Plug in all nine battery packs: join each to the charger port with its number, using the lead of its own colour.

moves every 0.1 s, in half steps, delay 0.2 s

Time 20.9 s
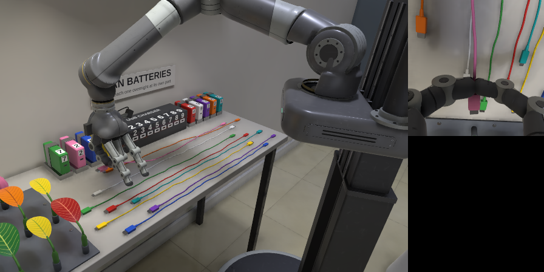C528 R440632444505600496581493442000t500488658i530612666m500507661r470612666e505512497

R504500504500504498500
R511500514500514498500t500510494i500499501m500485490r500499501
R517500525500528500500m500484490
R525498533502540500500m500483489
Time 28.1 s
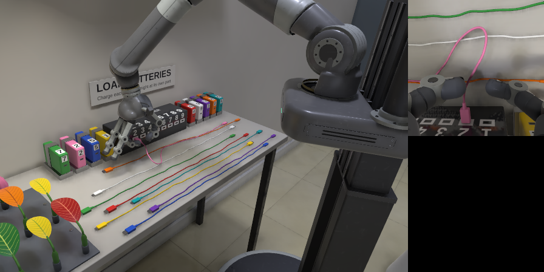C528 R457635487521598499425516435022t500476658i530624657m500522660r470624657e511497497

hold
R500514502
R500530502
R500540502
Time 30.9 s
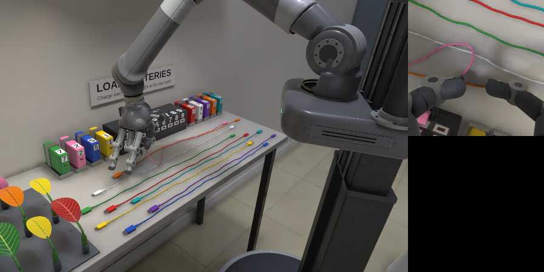C528 R458635474512599504469508405022t500476658i530624657m500522660r470625657e512495496

R477500485494452506500
R477500485494452506500e503522522
R477500487494452504500
R477502487492454504500
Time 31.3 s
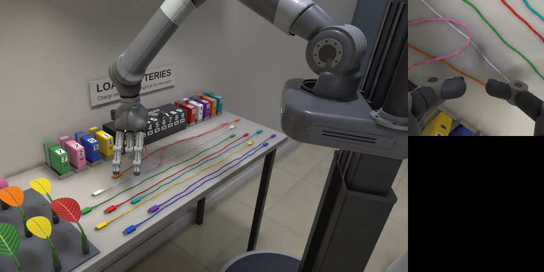C528 R452635471506600503506503400022t500476658i530624657m500522660r470625657e513498500

R477502485492454502500
R477500485492452502500
R477500487492452502500
R480500489492456500500e501534518
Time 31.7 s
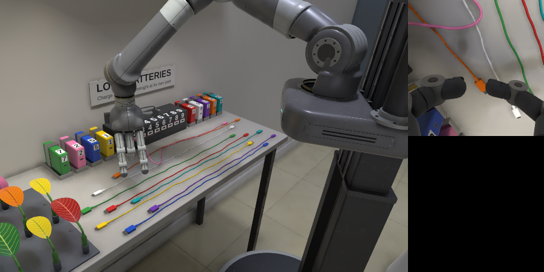C528 R447636467504600499542498409022t500476658i530624657m500522660r470625657e513504504

R483500487494460500500e499536516
R486500491496468500500e498526510
R490500494496478500500
R494500496498490500500
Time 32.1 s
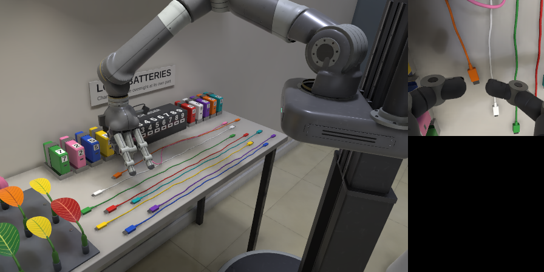C528 R444636465504600496565494425022t500476658i530624657m500522660r470625657e513510506

hold
hold
hold
R502504502500494500500
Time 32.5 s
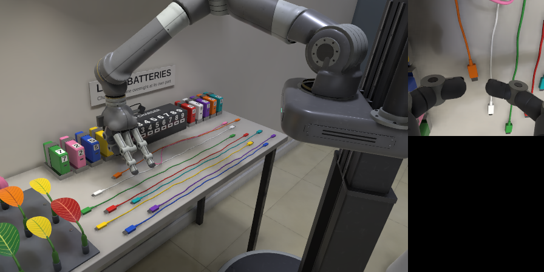C528 R443636464505600495571493430022t500476658i530624657m500522660r470625657e512512507

R502508504500486500500
R500510504500480500500
R500514506500476500500
R502526506500476500500
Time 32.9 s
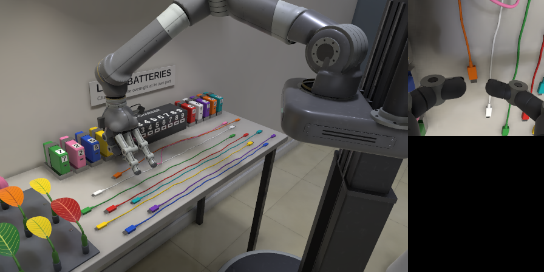C528 R443637465505600496577493436022t500476658i530624657m500522660r470625657e512514508

R502540504500480500500
R502552502
R500554500e492542500
R500544500500500502500
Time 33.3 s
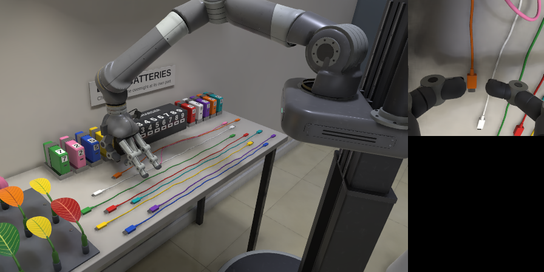C528 R443645466506600496585493448022t500476658i530624657m500522660r470625657e511521508

R500532500
R500516500
R502506500500500500500
hold
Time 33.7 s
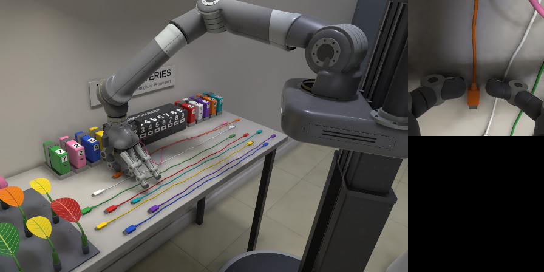C528 R443653466505600496585493448022t500476657i530624657m500522660r470625657e510526508

R500500500
Rt500504501m500496500
Rm500495500
Rt500504500m500495500
Rt500504500m500495500
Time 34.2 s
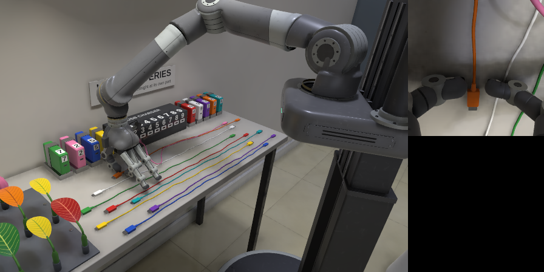C528 R443653466505600496585493448017t500479658i530624657m500519660r470625657e510526508

Rm500495500
Rt500503500m500495500
Rt500504500m500495500
Rt500504500m500495500
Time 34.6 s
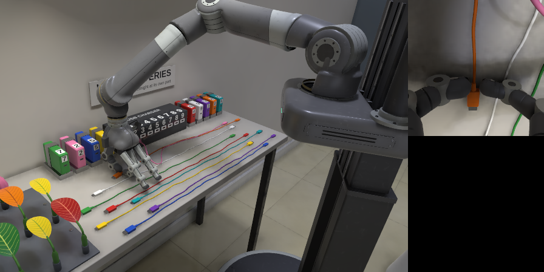C528 R443653466506600496585493448007t500482658i530624657m500513660r470625657e510526508

Rt500504500m500495500
Rt500504500
Rt500504500
Rt500502498m500495497r500499501
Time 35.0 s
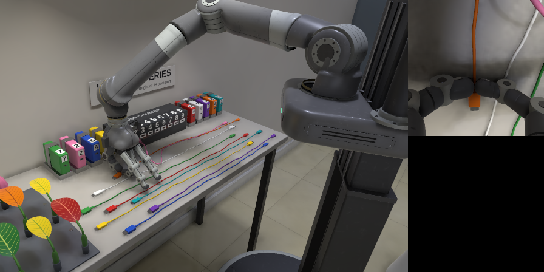C528 R443653466506600496585493448000t500486658i530624657m500508661r470625657e510526508

R500498500i500498501m500494496r500497503
R500486500t500502498i500497502m500493496r500496504
R502466500i500497502r500495504
R506446496t500504498i500496504r500496503
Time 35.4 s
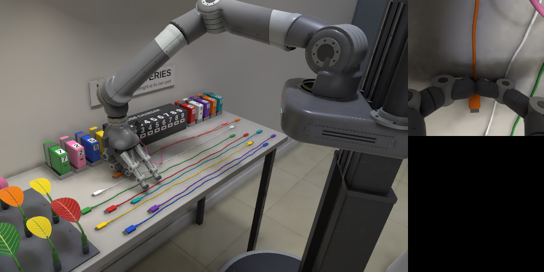C528 R443651466506600496585493448000t500487658i530622659m500507660r470622659e510525508

R510434492i500496504m500492496r500497502
R523436479t500505498i500495504r500497502e518448505
R537444469t500505497i500499500m500491495r500497502e518450503
R537460469t500506497i500500499m500490494r500497502e514460499
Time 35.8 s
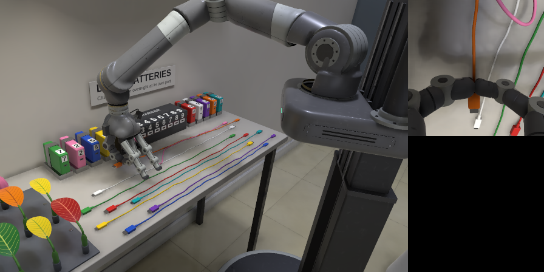C528 R446639464505600496585494448000t500487658i530618663m500507660r470617663e513515509

R527472475i500498501m500489494r500498502
R516488487
Rt500508496i500497503m500488493r500498502
Ri500497502m500487492
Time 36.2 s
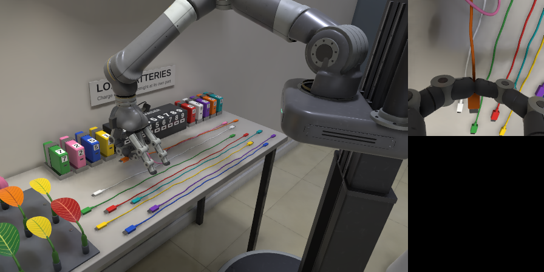C528 R452632458505600496585494448000t500487658i530616664m500507661r470615665e515508508

hold
R500500498t500509495i500497502m500485491r500498501
R504498504500502500500t500510494i500494504m500485490r500496502
R513498518500512500500i500493505m500484489r500494504
R527500535500526500500t500511494i500492505m500483489r500492505
